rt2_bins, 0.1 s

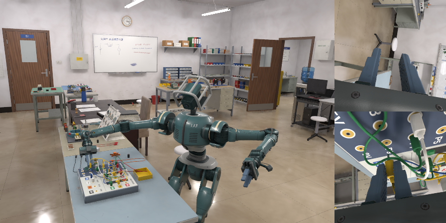R 547 -485 101, 33 56 -76, -87 50 -1, 12. L 397 501 233, 93 0 -36, 35 -25 90, 30. Base. Camera 1541 803 846, -81 -55 -23, -57 82 2

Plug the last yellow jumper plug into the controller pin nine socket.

0 128 128 128 128 128 128 255 128 128 128 128 128 128 186 128 128 128
